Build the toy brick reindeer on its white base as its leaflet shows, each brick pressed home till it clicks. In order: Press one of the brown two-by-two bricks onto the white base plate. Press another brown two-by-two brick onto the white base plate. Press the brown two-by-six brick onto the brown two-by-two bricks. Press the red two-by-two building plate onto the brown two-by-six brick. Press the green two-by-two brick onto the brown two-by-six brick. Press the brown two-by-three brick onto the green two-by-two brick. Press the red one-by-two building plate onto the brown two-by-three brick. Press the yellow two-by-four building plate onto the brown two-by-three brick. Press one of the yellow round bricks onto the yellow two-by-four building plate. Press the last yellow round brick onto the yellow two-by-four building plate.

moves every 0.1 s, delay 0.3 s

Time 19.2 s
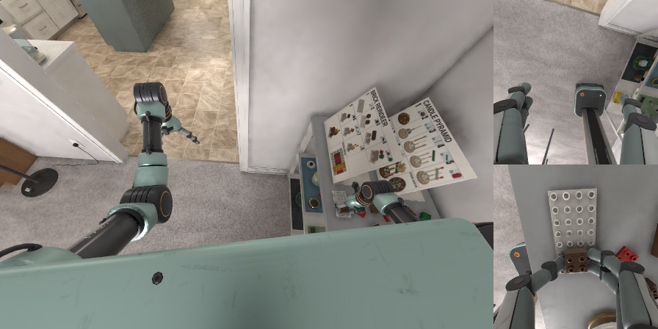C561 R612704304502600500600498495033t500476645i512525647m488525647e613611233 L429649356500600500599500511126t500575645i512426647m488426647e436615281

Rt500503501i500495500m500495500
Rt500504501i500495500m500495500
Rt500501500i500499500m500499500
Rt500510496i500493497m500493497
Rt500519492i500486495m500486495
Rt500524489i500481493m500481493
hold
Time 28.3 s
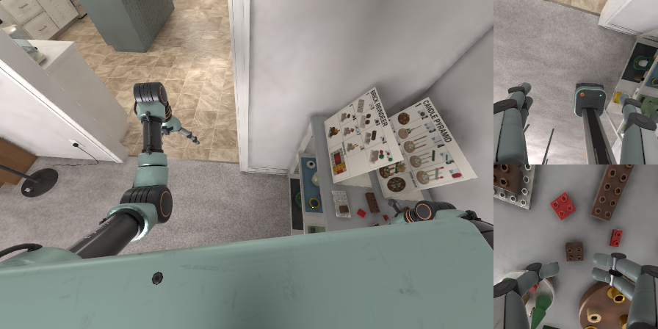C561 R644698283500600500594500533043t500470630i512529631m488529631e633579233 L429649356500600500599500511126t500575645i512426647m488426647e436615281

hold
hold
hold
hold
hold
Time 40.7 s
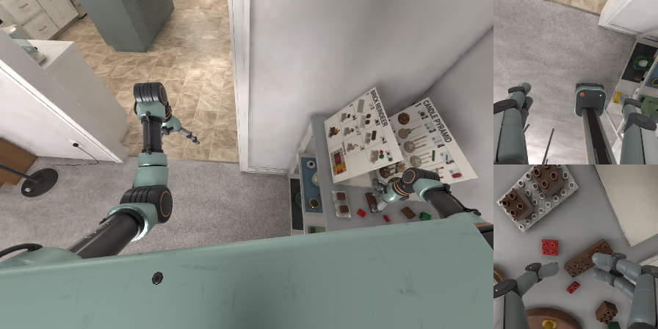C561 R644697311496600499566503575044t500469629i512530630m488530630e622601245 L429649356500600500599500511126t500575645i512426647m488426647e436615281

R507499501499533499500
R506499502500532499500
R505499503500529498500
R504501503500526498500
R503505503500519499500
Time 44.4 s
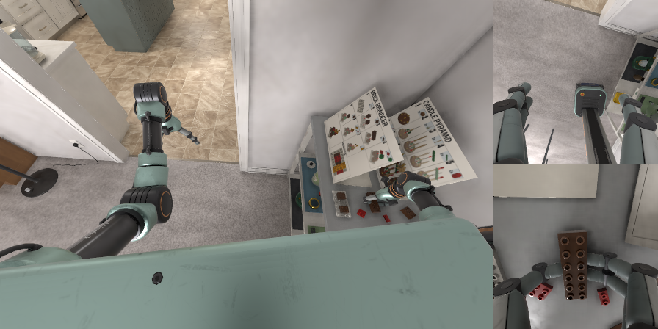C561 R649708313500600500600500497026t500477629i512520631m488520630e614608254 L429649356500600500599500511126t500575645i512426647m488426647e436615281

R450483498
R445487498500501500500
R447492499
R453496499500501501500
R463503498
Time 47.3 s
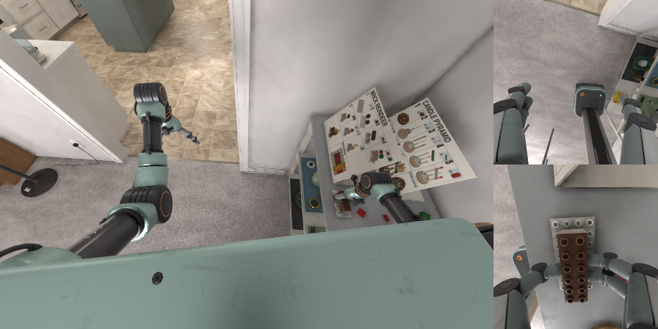C561 R614705313500600501600500495026t500476628i512520628m488520629e610615241 L429649357500600500599500511126t500575645i512426647m488426647e437615282

R500504499
R500499499500500500500t500511496i500491497m500491497
R500499499t500504499i500497499m500497499
Rt500499499i500501499m500500499
Rt500498500i500502500m500502500
Rt500497499i500503499m500503499
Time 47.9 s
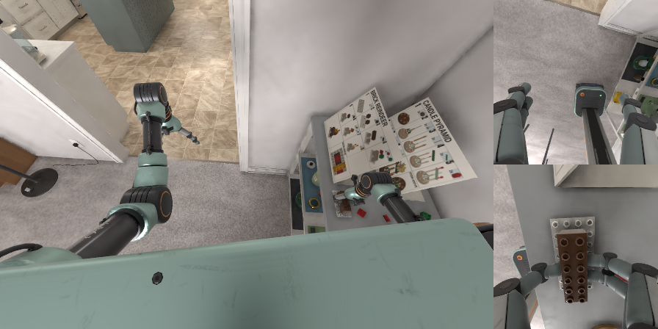C561 R613704312500600501600500495026t500476628i512519629m488519629e610614239 L429649356500600500599500511126t500575645i512426647m488426647e436615281

Rt500496500i500504500m500504500
Rt500496501i500505501m500506501
Rt500498501i500505501
hold
Ri500502501
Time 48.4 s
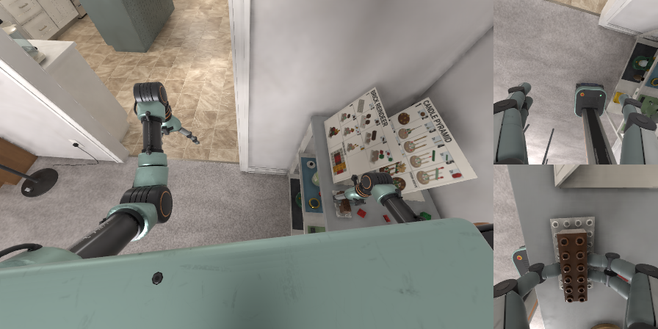C561 R613704312500600501600500495035t500472628i512523629m488523629e610614239 L429649356500600500599500511126t500575645i512426647m488426647e436615281

hold
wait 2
R500496499
R499491499
R500484499
R501480499
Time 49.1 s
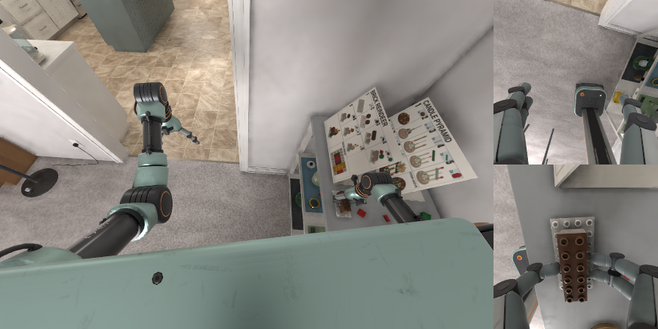C561 R613704312500600501600500495040t500471629i512528631m488527630e610614239 L429649356500600500599500511126t500575645i512426647m488426647e436615281

R504479497500495500500
R507482495500489500500
R512487492500481500500
R517492489500476500500t500499500i500502500m500502500
R521497487499472500500
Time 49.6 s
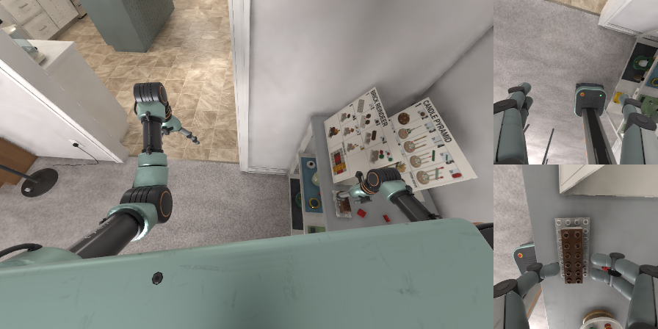C561 R615694312501600501600499502040t500471629i512528631m488527630e618606238 L429649356500600500599500511126t500575645i512426647m488426647e436615281

R523499486499471500500
R523502487500471500500
R523504486500471500500
R520506487500473500500
R517509489500478500500
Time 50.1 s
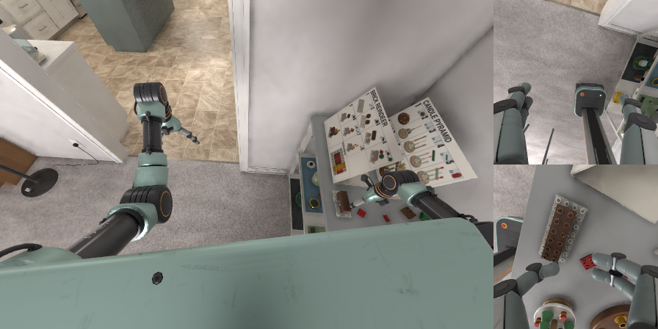C561 R625692306500600500588500548043t500470629i512530631m488529630e626595237 L429649356500600500599500511126t500575645i512426647m488426647e436615281

R512513492500485500500
R508516495500490500500
R504512497
hold
hold
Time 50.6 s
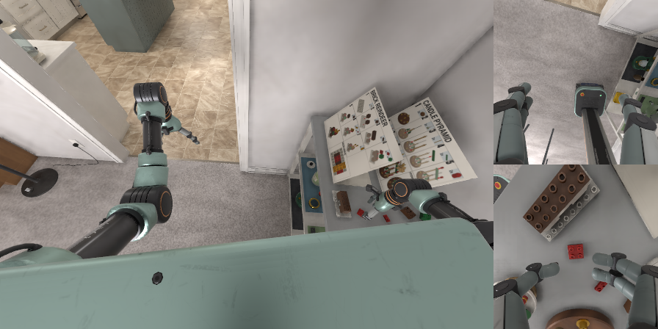C561 R633697301500600500567500575043t500470629i512530631m488529630e626595236 L429649356500600500599500511126t500575645i512426647m488426647e436615281

hold
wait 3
R499510499
R499519499
R499525499
R500523499
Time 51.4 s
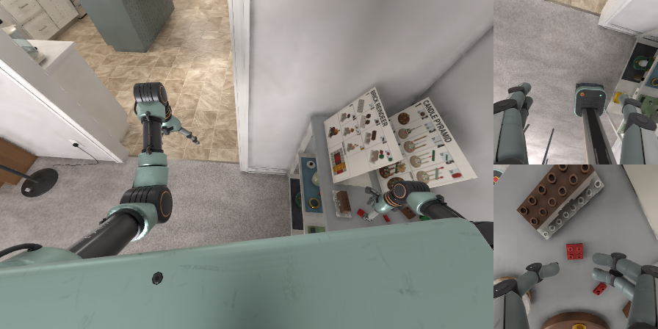C561 R633699301500600500566500575043t500470629i512530631m488529630e624597236 L429649356500600500599500511126t500575645i512426647m488426647e436615281

R500519499
R500513499
R499507499
R499503499
hold
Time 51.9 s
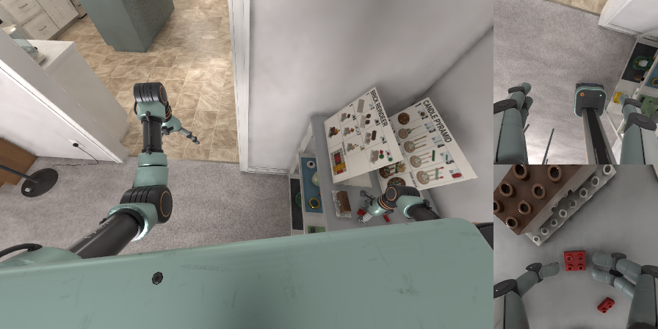C561 R633709301500600500566500575043t500470629i512530631m488529630e617607237 L429649356500600500599500511126t500575645i512426647m488426647e436615281

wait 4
Rt500509500i500492500m500492500
Rt500513500i500488500m500488500
Ri500488500m500488500
Rt500507500i500488500m500488500
Rt500497499i500499499m500498499
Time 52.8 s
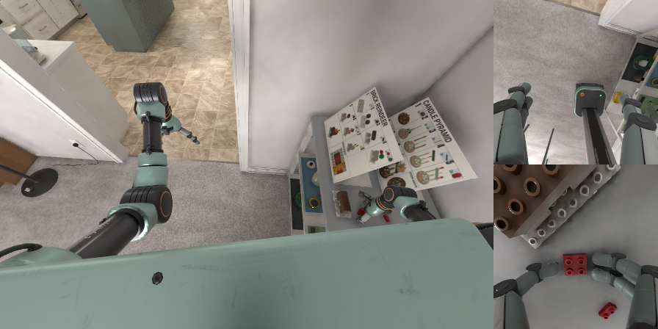C561 R633710301500600500566500575036t500474629i512526631m488526630e617607237 L429649356500600500599500511126t500575645i512426647m488426647e436615281

Rt500503496i500495496m500495496
Rt500510493i500492494m500491494
Rt500512493i500491495m500491495
Rt500515492i500488495m500488495
hold
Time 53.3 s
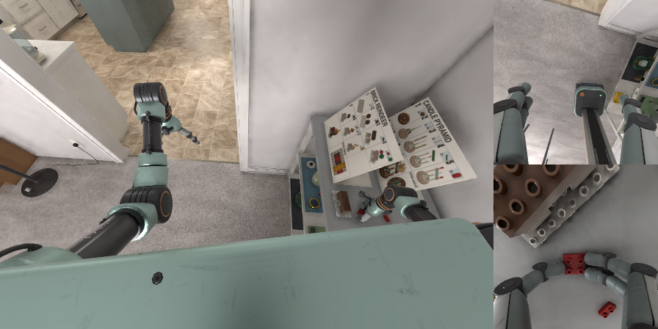C561 R633710301500600500566500575026t500477629i512519630m488519630e617607237 L429649356500600500599500511126t500575645i512426647m488426647e436615281

hold
Rt500515492
R500499499t500512495i500488495m500487495
R500496499t500511495i500489495m500488495
R500484499t500508497i500491496m500490496
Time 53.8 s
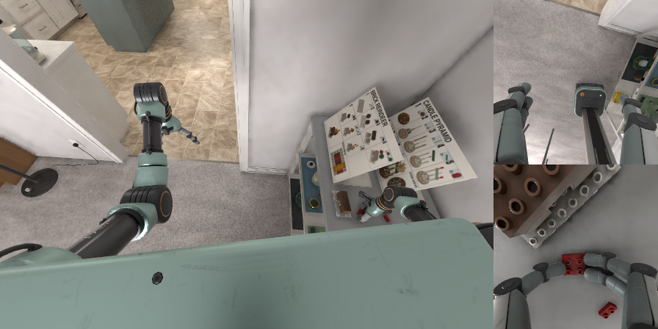C561 R633710301500600500566500575021t500480627i512517630m488518630e617607238 L429649356500600500599500511126t500575645i512426647m488426647e436615281

R500467499
R498460500500503500500
R494468501500508500500t500509495
R488480503500515500500t500511495i500490495m500489495
R483487505500521501500t500510495m500490495
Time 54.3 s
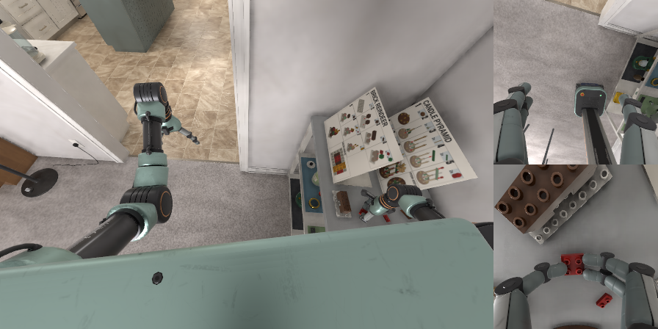C561 R633701301500600500566499575020t500480629i512517631m488517631e625597235 L429649356500600500599500511126t500575645i512426647m488426647e436615281

R479491506500526501500t500509496i500492496m500491496
R477494507499528500500
R476496508500529500500t500509495i500491495m500491495
R476498508500530500500t500509496
R478501507500528500500t500510495m500490495
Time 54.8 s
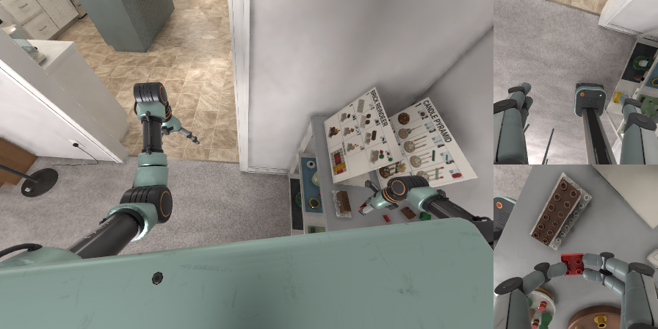C561 R626692303500600500587500549020t500480629i512517631m488517631e627592236 L429649356500600500599500511126t500575645i512426647m488426647e436615281

R480504507500525500500t500509495
R484508505500519500500t500509496i500492496m500491495
R489513502500512500500
R493513501500507500500
hold
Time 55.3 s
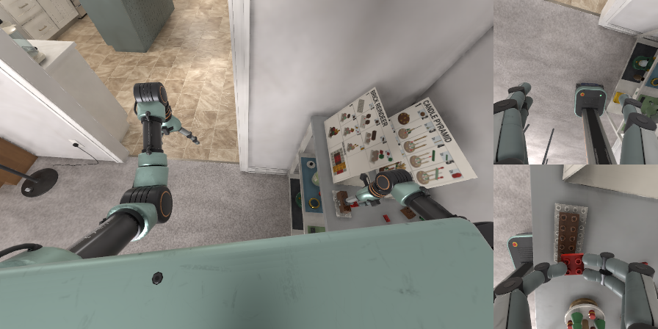C561 R615692308500600500600500503020t500480629i512517631m488517631e621602236 L429649356500600500599500511126t500575645i512426647m488426647e436615281

hold
hold
hold
R500501499
hold
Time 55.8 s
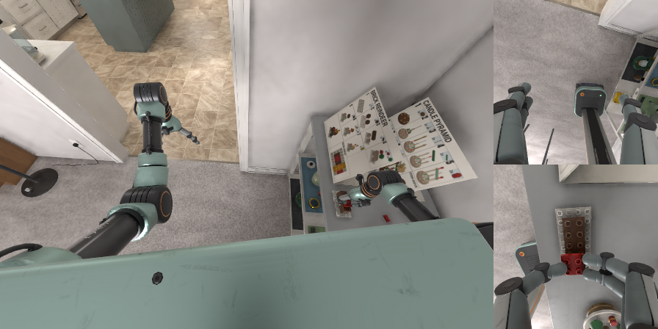C561 R613696308500600499600500495020t500480629i512517631m488517631e617606236 L429649356500600500599500511126t500575645i512426647m488426647e436615281

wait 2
R502502499502501500500
R503503500504501501500
R503504499
R501505499
R500505499
R499505500
R499506500
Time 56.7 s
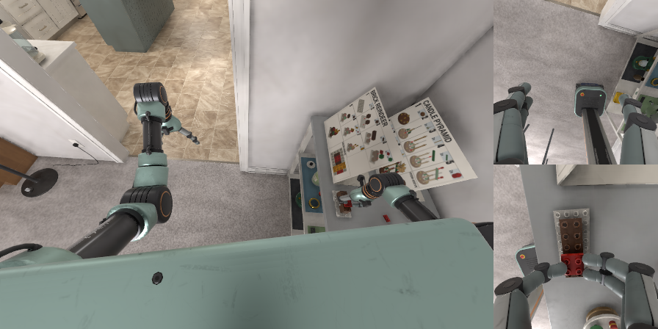C561 R614697308499600503600501494020t500480629i512517631m488517631e618605235 L429649356500600500599500511126t500575645i512426647m488426647e436615281

R500508499t500508496
R500511499
R500512499
R500511499m500492497
hold
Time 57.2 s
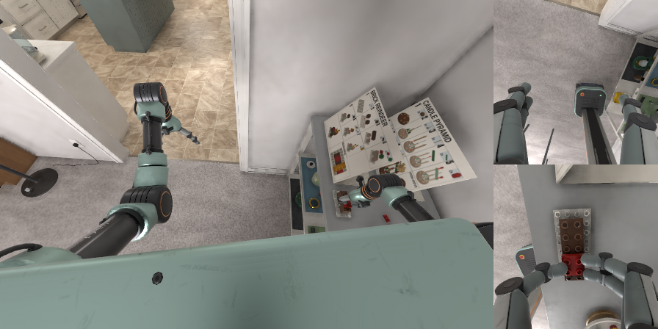C561 R614699309499600503600501494019t500480628i512515629m488517630e617607236 L429649357500600500599500511126t500575645i512426647m488426647e437615281

Rt500507498
hold
R500509499t500504500i500497500m500494499
R500504499t500502501i500499501m500496500
R500499499500500500500t500501501m500498500
R500499499m500499500
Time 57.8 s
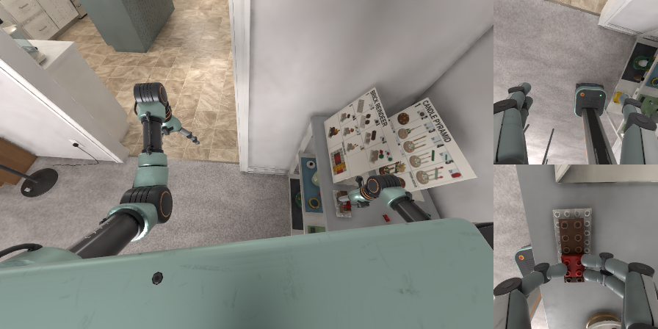C561 R614699309500600503600501494019t500480627i512515628m488517630e616608236 L429649357500600500599500511126t500575645i512426647m488426647e437615281

Rt500499499i500501499m500501499
R499500499t500498499i500502499m500502499
Rt500496499i500504499m500504499
Rt500495500i500505500m500505500
Rt500491501i500510501m500509501
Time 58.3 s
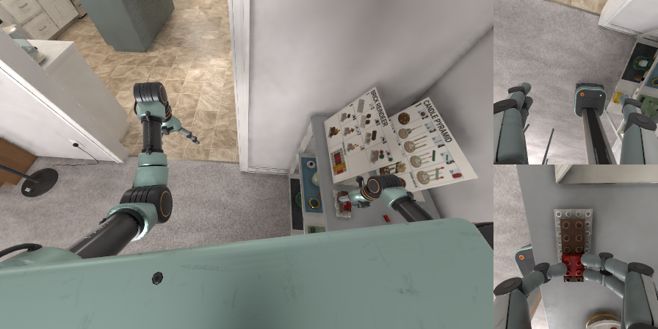C561 R613699309499600503600501494021t500479627i512515628m488518630e617607235 L429649356500600500599500511126t500575645i512426647m488426647e436615281

Rt500491502i500509502
Rt500492503i500507502
Rt500494502i500504501
Rt500496502
Rt500497502
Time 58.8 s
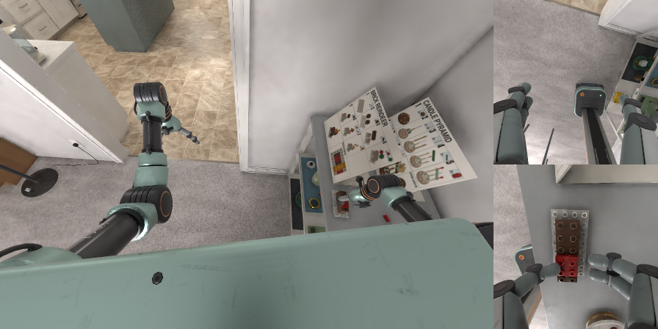C561 R614699309499600503600501494040t500469628i512526630m488527630e617607235 L429649356500600500599500511126t500575645i512426647m488426647e436615281

Rt500499502
hold
Rt500500501
Rt500501501
hold
Rt500501501
Rt500502501
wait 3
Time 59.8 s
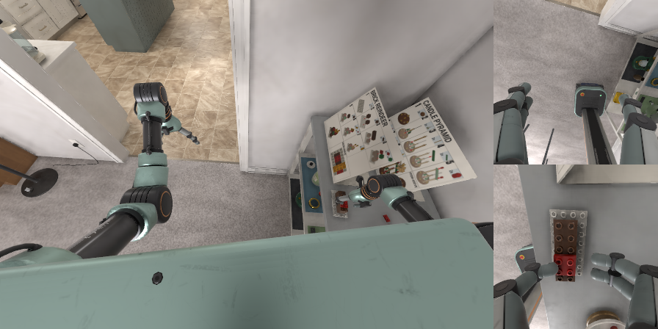C561 R613698309499600503600501494043t500468630i512528630m488527630e617607235 L429649356500600500599500511126t500575645i512426647m488426647e437615281

Rt500501500
hold
hold
R501501499t500498500i500502500m500503500
R501500499
R500500499m500502500
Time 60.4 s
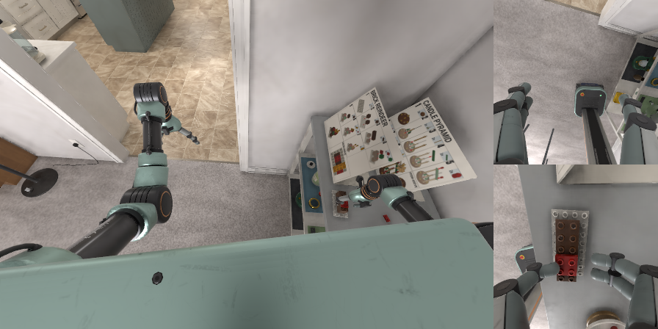C561 R613699309499600503600501494041t500470630i512528630m488527630e617607235 L429649356500600500599500511126t500575645i512426647m488426647e436615281

Rt500498500
hold
Rt500499501
Rt500497502i500503500m500502500
R500500499t500497502
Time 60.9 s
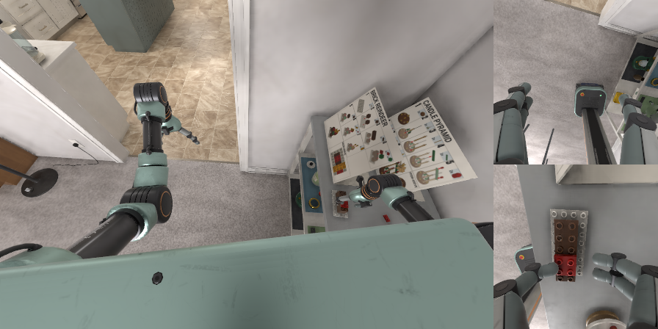C561 R613698309499600503600501494045t500468630i512529630m488530630e617607235 L429649356500600500599500511126t500575645i512426647m488426647e436615281

Rt500497502
R500500499t500498502
Rt500498502
hold
hold
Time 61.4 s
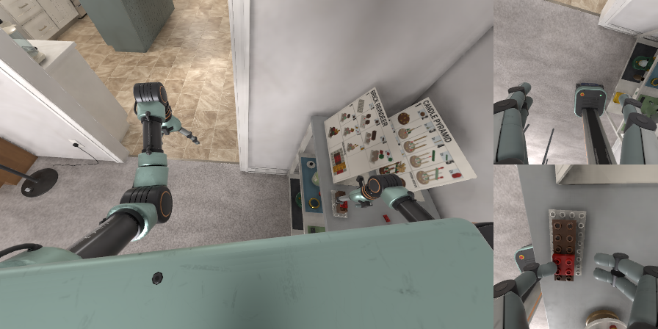C561 R614698309499600503600501494049t500466631i512532630m488531630e617606235 L429649356500600500599500511126t500575645i512426647m488426647e436615281

R499501499t500497503i500502503m500502503
R499500499
hold
hold
hold
R500498499t500497501
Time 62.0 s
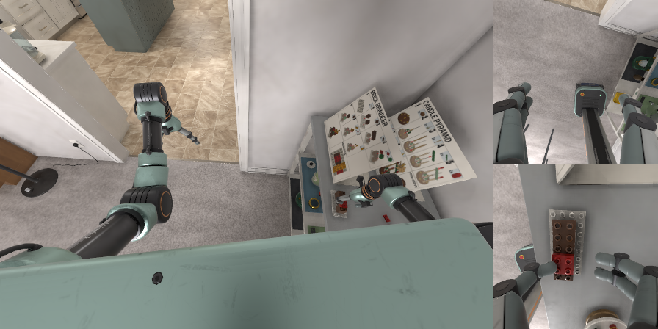C561 R614697309499600503600501494052t500465633i512534633m488534633e618606235 L429649356500600500599500511126t500575645i512426647m488426647e436615281

R499494499t500497500
R499489500t500499499
R499484499t500506495i500495497m500496497
R496479498500497500500t500505498i500498500m500498500
R489475496501494499500t500509497i500494499m500495499
R477472493501488499500t500502499i500501500m500501500
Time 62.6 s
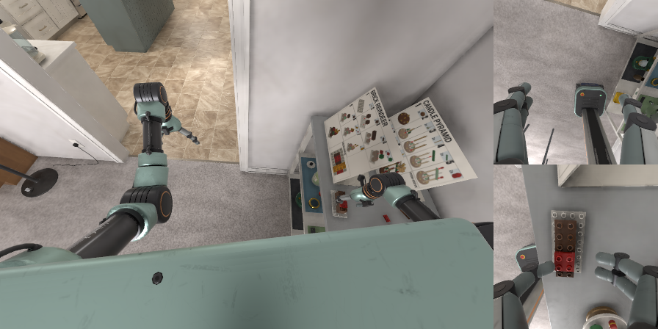C561 R613694309499600503600501494054t500463634i512534633m488534633e621602235 L429649356500600500599500511126t500575645i512426647m488426647e436615281

R466471490501484498500t500504499i500496498m500496498
R458469488501481498500t500508498i500492496m500492496
R455470488502479498500t500499499i500499499m500499499
R457474488501480498500
R461477489501482498500
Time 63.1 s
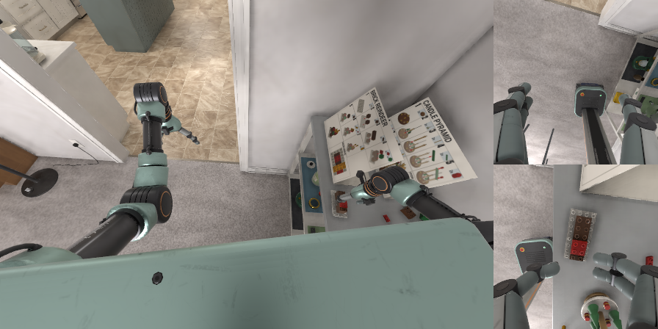C561 R603680306501600505599498513042t500471630i512529631m488529631e628590235 L429649356500600500599500511126t500575645i512426647m488426647e436615281

R468480491501486498500
R475484493501489498500
R486491496500494499500
hold
hold
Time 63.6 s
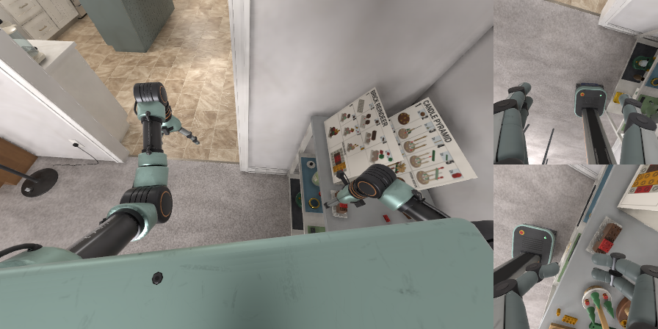C561 R584667301503600509590494542043t500469629i512529630m488529631e624597230 L429649356500600500599500511126t500575645i512426647m488426647e436615281

hold
hold
B501500499
B508496493
B521489481
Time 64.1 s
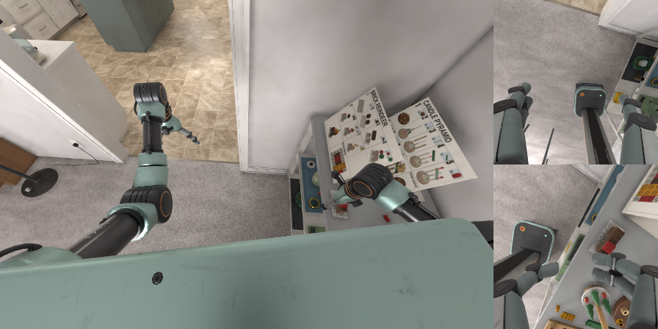C561 R581666300503600508589493545043t500469629i512529630m488529631e623598230 L429649356500600500599500511126t500575645i512426647m488426647e436615281

B535480468
B544474459
B548472456
B547473457
B540477463
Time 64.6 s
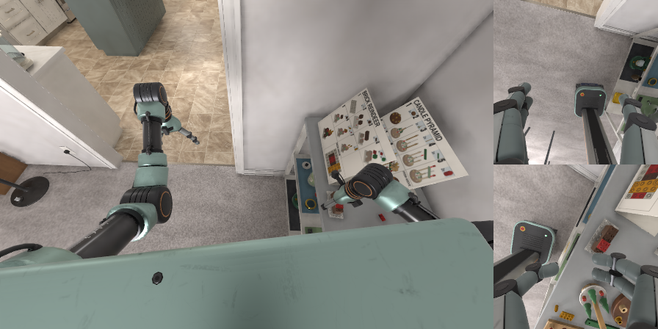C560 R582665301504600509589493545043t500469629i512529630m488529631e626598233 L429649357500600501599499511126t500575645i512426647m488426647e440615286

B528484474
B512493488
hold
hold
hold
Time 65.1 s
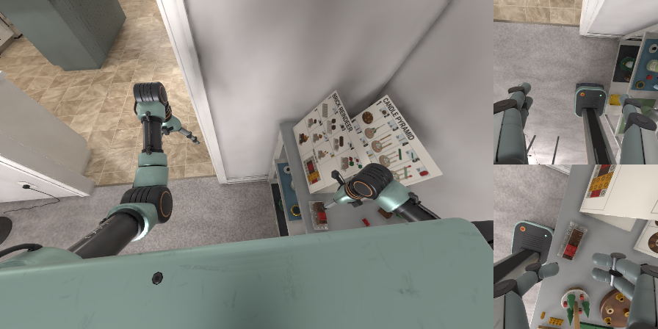C561 R581666299503600508589494545043t500469629i512529630m488529631e623597228 L429649355500600499599500511126t500575645i512426647m488426647e436615279

hold
hold
hold
hold
hold
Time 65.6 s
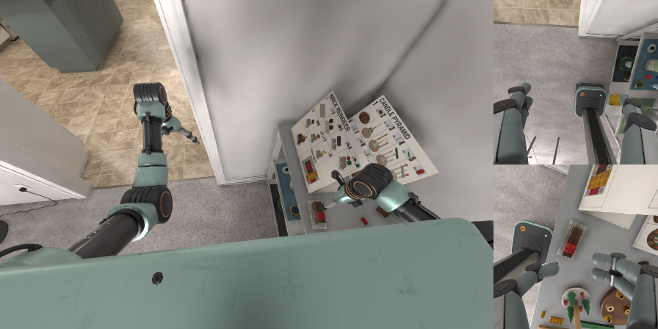C561 R582666301503600508589493545043t500469629i512529630m488529631e624598231 L429649357500600500599500511126t500575645i512426647m488426647e437615281

L499501498
R500505499e500504501 L500506499e500504500
R500514500e500512501 L500513500e500512500
R500522500e499521500 L500521499e500520500
R499527499e495528497 L500527499e500523500
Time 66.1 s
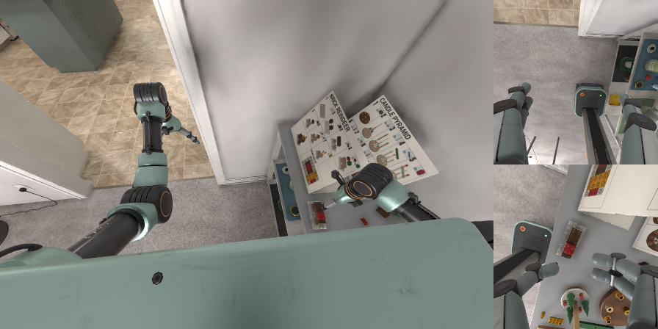C561 R581666301503600508589493545043t500469629i512529630m488529631e623598230 L429649357500600500599500511126t500575645i512426647m488426647e437615281

R499526499e496527497 L499527499e500523499
R499525499e497525499 L499525499e500522500
R500524500e500523500 L499523499e500522500
R500522499e501521501 L500522499e500522500
R500518499e505516503 L500518499e500521501
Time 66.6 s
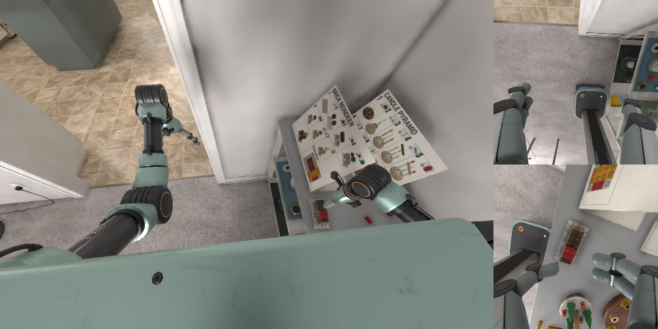C561 R581667300503600508589493545043t500469629i512529630m488529631e621601229 L429651356500600500599500511126t500575645i512426647m488426647e436616280

R499512499e509508506 L500511499e500516502
hold
R500501499
hold
hold
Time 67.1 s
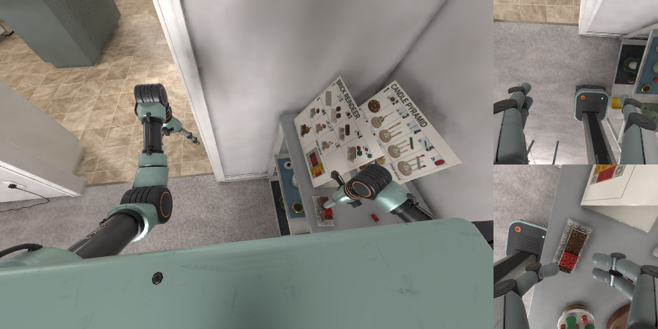C561 R581666301503600508589493545043t500469629i512529630m488529631e623598230 L429649356500600500599500511126t500575645i512426647m488426647e436615281

hold
R512502497495496497500
R526503494490492495500
R539504489485488492500
R546507484481486491500
